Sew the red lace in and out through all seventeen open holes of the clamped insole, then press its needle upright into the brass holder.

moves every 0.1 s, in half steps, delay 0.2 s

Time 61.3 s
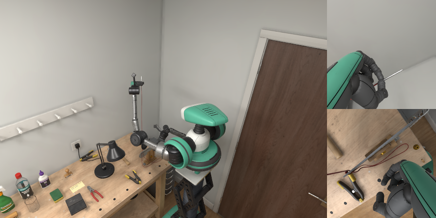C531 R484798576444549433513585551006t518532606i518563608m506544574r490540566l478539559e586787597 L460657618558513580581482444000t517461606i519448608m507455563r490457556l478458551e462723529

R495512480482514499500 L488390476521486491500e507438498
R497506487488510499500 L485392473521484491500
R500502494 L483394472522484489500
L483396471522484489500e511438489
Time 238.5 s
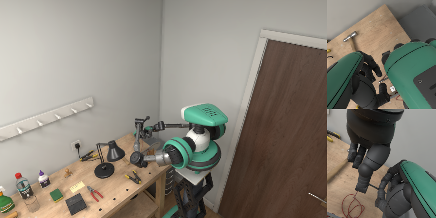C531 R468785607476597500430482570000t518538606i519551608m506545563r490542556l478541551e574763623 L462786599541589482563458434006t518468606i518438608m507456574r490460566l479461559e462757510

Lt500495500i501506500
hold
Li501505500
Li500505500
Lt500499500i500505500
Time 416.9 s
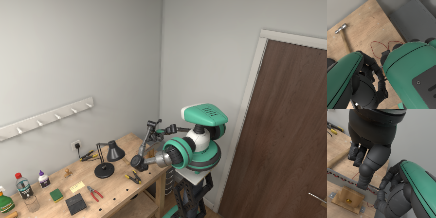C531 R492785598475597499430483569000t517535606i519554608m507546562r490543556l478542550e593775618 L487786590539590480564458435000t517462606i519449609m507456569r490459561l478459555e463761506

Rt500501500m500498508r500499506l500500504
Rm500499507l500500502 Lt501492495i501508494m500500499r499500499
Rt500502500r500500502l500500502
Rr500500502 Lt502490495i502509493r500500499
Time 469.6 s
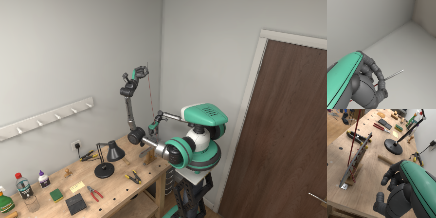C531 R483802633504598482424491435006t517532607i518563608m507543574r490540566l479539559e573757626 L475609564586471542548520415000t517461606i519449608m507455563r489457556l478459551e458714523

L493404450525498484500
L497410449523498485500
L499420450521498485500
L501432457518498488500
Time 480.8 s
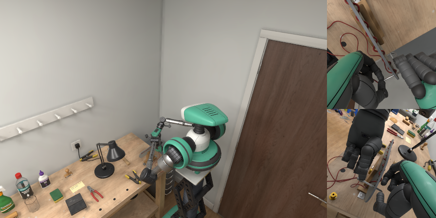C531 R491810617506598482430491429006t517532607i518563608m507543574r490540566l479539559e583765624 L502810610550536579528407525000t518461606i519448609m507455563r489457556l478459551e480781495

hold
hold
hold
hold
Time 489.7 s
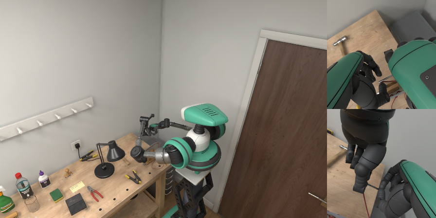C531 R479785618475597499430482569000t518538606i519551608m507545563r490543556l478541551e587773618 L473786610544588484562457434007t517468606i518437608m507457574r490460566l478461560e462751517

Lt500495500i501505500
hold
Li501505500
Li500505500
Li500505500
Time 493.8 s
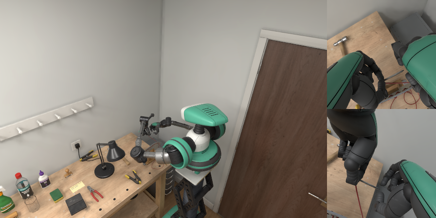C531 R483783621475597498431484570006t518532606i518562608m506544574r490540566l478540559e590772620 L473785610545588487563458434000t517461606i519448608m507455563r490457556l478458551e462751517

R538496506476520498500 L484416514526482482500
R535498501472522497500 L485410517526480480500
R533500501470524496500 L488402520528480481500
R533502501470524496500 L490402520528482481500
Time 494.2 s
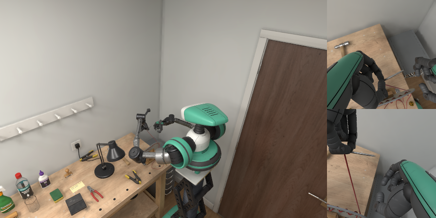C531 R492782623475596485442498581006t518532606i518562608m506544574r490540566l478540559e597773620 L470767614556582509566462435000t517461606i519448608m507455563r490457556l478458551e459749513

R534504499471524494500 L493400519526484480500
R533506494471524494500e510506494 L495396519527484478500
R529510491470526496500 L495394517526484480500
R528512489470526496500 L496392514526486480500e495480505
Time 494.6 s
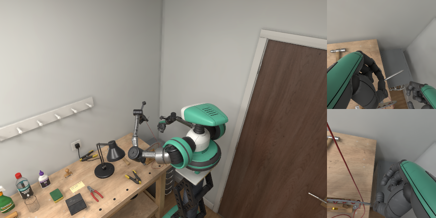C531 R498783623474592470455516588006t518532606i518562608m506544574r490540566l478540559e598774618 L469749618563572529569465437000t517461606i519448608m507455563r490457556l478458551e459747513

R528514487470524496500 L495390511528488483500
R528514487470524496500 L494390509527488485500
R528514487470524496500 L492388506525488486500
R528514487472524497500 L493388504525488486500
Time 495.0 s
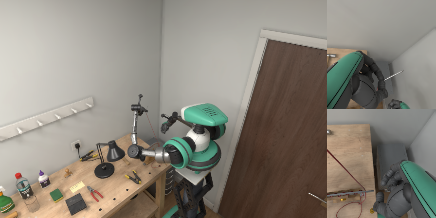C531 R504785620470585456472536589006t518532606i518562608m506544574r490540566l478540559e601777616 L468725622568555548571468437000t517461606i519448608m507455563r490457556l478458551e458743515

R530516487472524497500 L491388502524486488500
R528516487469524498500 L490388497523486490500
R523518483469524498500e525508486 L488388492523488492500t502490494i502509494
R519520482469524498500e529502493 L485390488522488494500i502510493
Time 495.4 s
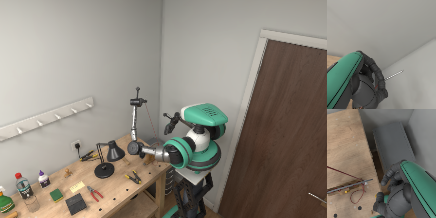C531 R511788617462573444490557581006t518532606i518562608m506544574r490540566l478540559e605781609 L465699623567538564574472439000t517461606i519448608m507455563r490457556l478458551e457736518

R515524481470524496500e524506488 L481390485522488494500
R512524480469522498500 L482390483522488494500
R508526477469522498500 L484390481522488494500t502488493i502512492
R508526477469524498500 L489390478521486493500t502487492i502512491
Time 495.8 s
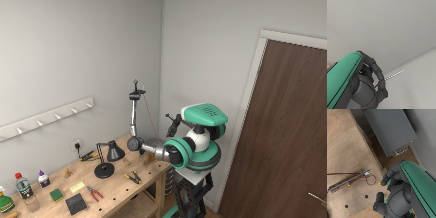C531 R513792613454562437503572570006t518532606i518562608m506544574r490540566l478540559e609782608 L462678621563526573578478441000t518461606i520449608m507455563r490457556l478458551e457730520

R509526475469524498500 L489390478520486495500
R511526476471522498500 L491390479522488496500t502486491i503513491e503446505
R510526478471522498500 L491390479522488494500t502485490i503514489e505448503
R508522479474520497500 L489390478521486493500t503484490i504515489e509446505
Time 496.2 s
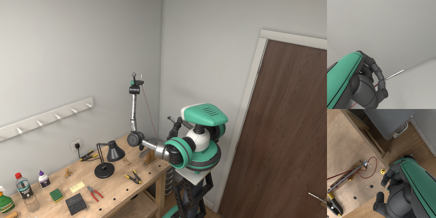C531 R515798607442547433515586548006t518532606i518562608m506544574r490540566l478540559e612787598 L459652617556510582582484446000t518461606i519449608m507455563r490457556l478458551e458718522

R507518483478516496500 L487392478521484491500t502486491i503513490e511444505
R504512486486512498500 L486392475521484491500t502485490i503514490
R502506494492506500500 L483394472522484489500t503483489i504516488
R501502498 L482394468522484489500t502485490i503514490
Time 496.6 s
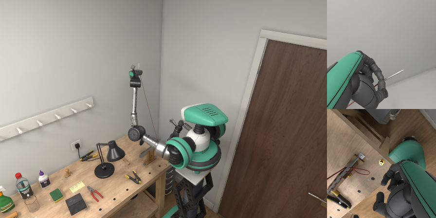C531 R516801604435538434521592533006t518532606i518562608m506544574r490540566l478540559e614789593 L456632613549497587586486451000t517461606i519449608m507455563r490457556l478458551e459709523

L484396469522482489500t503484490i504515489
L487394470522482489500t503483489i504516488
L492394467523480492500
L497394466524480494500
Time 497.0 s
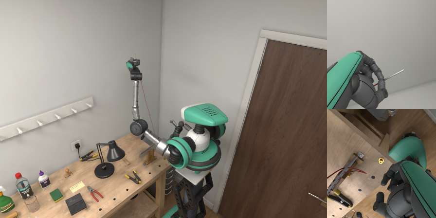C531 R516802604434537434521593530006t518532606i518562608m506544574r490540566l478540559e614789591 L452606607536478591591486461000t517461606i519449608m507455563r490457556l478458551e465693523

L499400465526480497500
L499408465526482497500
L497422464523484498500
L496436468521486499500
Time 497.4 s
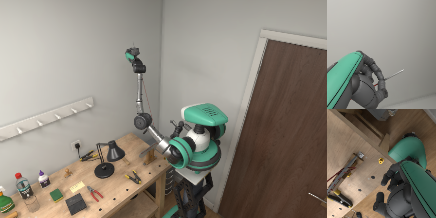C531 R516802604434537434521593531006t518532606i518562608m506544574r490540566l478540559e614789591 L451587600525463590595489470000t517461606i519449608m507455563r490457556l478458551e470684523

L494452476516488500500
L496464482513492499500
L501480490
L501490496504498499500
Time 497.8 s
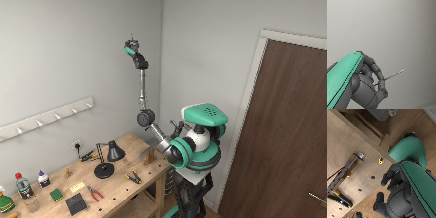C531 R516802604434537434521593531006t518532606i518562608m506544574r490540566l478540559e614789591 L450574594516452586597492477000t517461606i519448608m507455563r490457556l478458551e475677522

hold
hold
hold
hold
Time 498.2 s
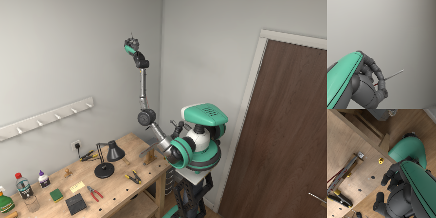C531 R516802604434537434521593531006t518532606i518562608m506544574r490540566l478540559e614789591 L450572593515449585597493478000t517461606i519448608m507455563r490457556l478458551e476676522

hold
hold
L499498498
hold
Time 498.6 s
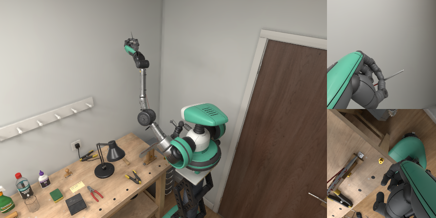C531 R516802604434537434521593531006t518532606i518562608m506544574r490540566l478540559e614789591 L450572593515449585597493478000t517461606i519448608m507455563r490457556l478458551e476676522

hold
hold
hold
hold
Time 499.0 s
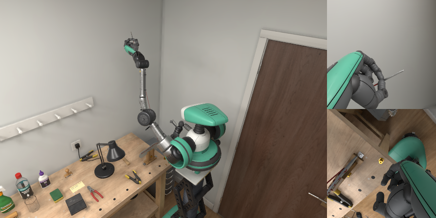C531 R516802604434537434521593531006t518532606i518562608m506544574r490540566l478540559e614789591 L450572593515449585597493478000t517461606i519448608m507455563r490457556l478458551e476676522

hold
hold
hold
hold
hold
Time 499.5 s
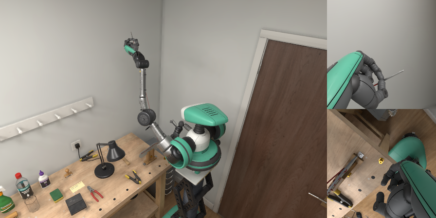C531 R516802604434537434521593531006t518532606i518562608m506544574r490540566l478540559e614789591 L450572593515449585597493478000t517461606i519448608m507455563r490457556l478458551e476676522

hold
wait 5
L501508504496502501500e495502495
L501520511492504500500e491508495
L502542521485508500500e482520499
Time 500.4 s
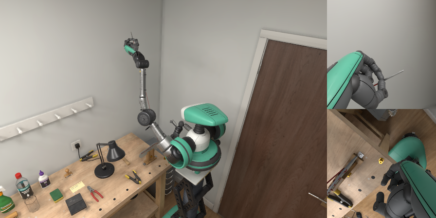C531 R516802604434537434521593531006t518532606i518562608m506544574r490540566l478540559e614789591 L450573593516450585597493478000t517461606i519448608m507455563r490457556l478458551e476676521

L504562532481514501500
L504582538475518501500
L503594542472520503500
L502602538474520505500
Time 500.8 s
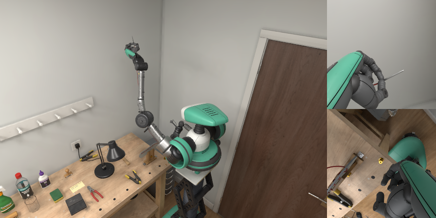C531 R516802604434537434521593531006t518532606i518562608m506544574r490540566l478540559e614789591 L451585599523461589595490471000t517461606i519448608m507455563r490457556l478458551e471682522

L501604534476520506500
L504600530479520509500
L509594527482520514500
L514586526486522521500e476556496
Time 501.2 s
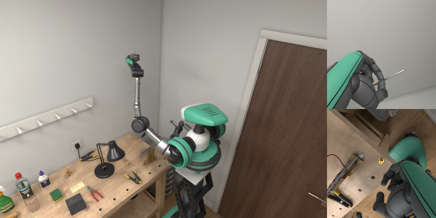C531 R516802604434537434521593531006t518532606i518562608m506544574r490540566l478540559e614789591 L452605606535476591591487461000t517461606i519448608m507455563r490457556l478458551e466691523

L516576525491522525500
L513570522495524528500
L511566520498526529500
L509566519498526531500
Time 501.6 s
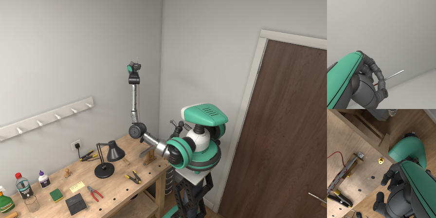C531 R516802604434537434521593531006t518532606i518562608m506544574r490540566l478540559e614789591 L455623611551490586586496449000t517461606i519448608m507455563r490457556l478458551e461704523

L507568519498524531500
L506568516498524531500
R502500501500502500500 L504568516498526531500
R507502504 L505566514498526531500
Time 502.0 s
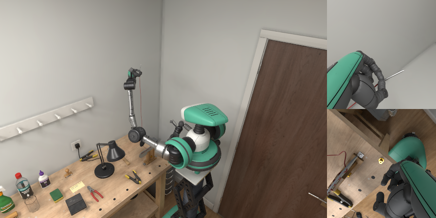C531 R516802604434537434521593531006t518532606i518562608m506544574r490540566l478540559e614789591 L458637615566504575574513434000t517461606i519448608m507455563r490457556l478458551e459713524

R514506510500502500500 L507568514498526531500
R527514522500504500500 L508568515498524531500
R543520534500506500500 L506568516498524529500
R555524542500508500500 L508566517498524531500
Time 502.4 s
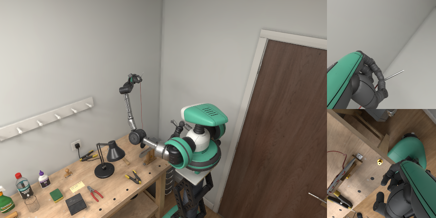C531 R519803606433537436522593530006t518532606i518562608m506544574r490540566l478540559e617789591 L459654618577522560554527421000t517461606i519448608m507455563r490457556l478458551e460720526

R562528548500510500500 L508568515498526531500
R561530550500512500500 L511568513498526531500
R561532550500512500500 L509568513498524531500
R553540541500510500500 L510568515500524531500
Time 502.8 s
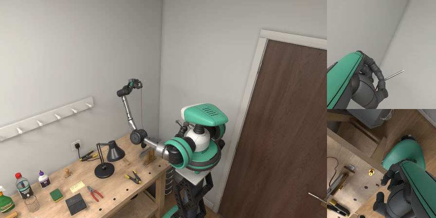C531 R531809616429537440524593528006t518532606i518562608m506544574r490540566l478540559e626787588 L461669620580540546532536412000t517461606i519448608m507455563r490457556l478458551e462721529

R543548532501510498500 L513568514500524531500
R526550519502508499500 L515566514498524531500
R514548510502508501500 L513566512498524531500
R505536503 L512566508498526531500
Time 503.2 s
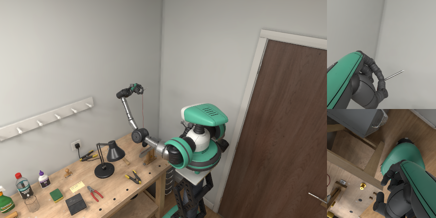C531 R539818623425537445526593527006t518532606i518562608m506544574r490540566l478540559e632786584 L463684623576557532509540409000t517461606i519448608m507455563r490457556l478458551e464721532

R502520501500504500500 L512566501498524531500
R500508500 L510566494498524531500
L505568489498524531500
L504568485498526531500
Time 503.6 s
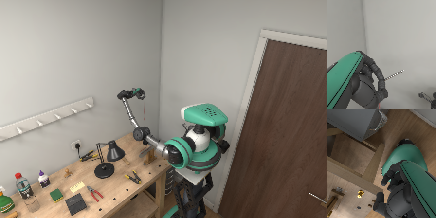C531 R540823624423537448526593526006t518532606i518562608m506544574r490540566l478540559e632786582 L465696623568571520487538409000t517461606i519448608m507455563r490457556l478458551e466719535

L505568483498524529500e495510497
Re500500500 L503566482498524529500e491508489
L503564482498524531500e488504484
R501506498 L503574480496524530500e489514487
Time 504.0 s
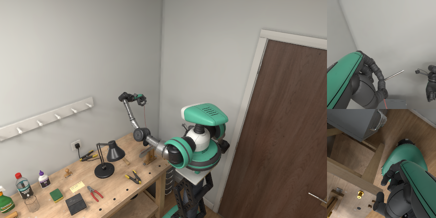C531 R540823624423537448526593527006t518532606i518562608m506544574r490540566l478540559e632784582 L466712619551585507461531413000t517461606i519448609m507455563r490457556l478458551e466721534

L505564483498524529500e488508484
L505566483498524529500e488512482
L507570483500524531500e488520482
L516572488504520532500
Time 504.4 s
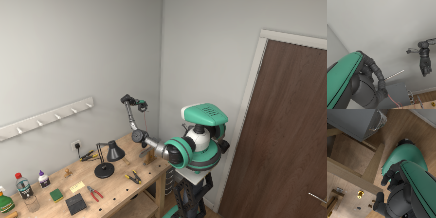C531 R540823624423537448526593526006t518532606i518562608m506544574r490540566l478540559e632786582 L466728615532595498441519422000t517461606i519448609m507455563r490457556l478458551e463724531

L524576494510514532500
L536578504518506532500
L544578508523502531500
L551574503525500530500e496574453
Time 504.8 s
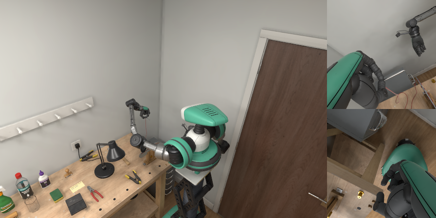C531 R540823624423537448526593526006t518532606i518562608m506544574r490540566l478540559e632786582 L470744614510600502430508429000t517461606i519448609m507455563r490457556l478458551e460734525

L557568497527498530500e497570449
L565562489529498531500e497560443
L572558480529498531500
L573554474527498530500
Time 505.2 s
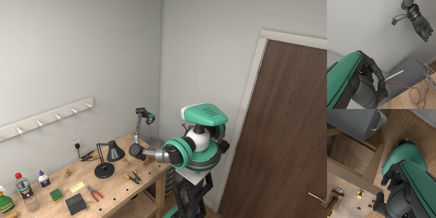C531 R540823624423537448526593526006t518532606i518562608m506544574r490540566l478540559e632786582 L479757615490598519429506430000t517461606i519448609m507455563r490457556l478458551e460745518

L574556470527500530500
L572558470527500530500
L569562469528500528500
L564568472528498528500
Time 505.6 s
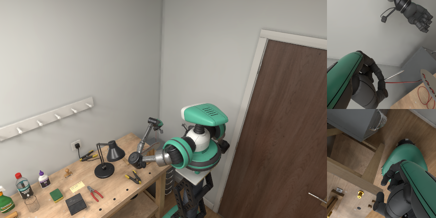C531 R540823624423537448526593526006t518532606i518562608m506544574r490540566l478540559e632786582 L495770609467586539428504430000t517461606i519448609m507455563r490457556l478458551e460757504

L557572472529498531500
L552576475528498533500
L545580479528498533500
L535582485528498533500
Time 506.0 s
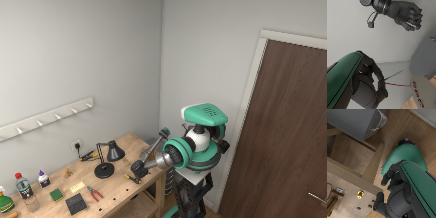C531 R540823624423537448526593526006t518532606i518562608m506544574r490540566l478540559e632786582 L505782605452570553428503430000t517461606i519448608m507455563r490457556l478458551e465765497

L525586490528498533500
L513590497528498533500
L503592505529498531500
L496590507526498528500
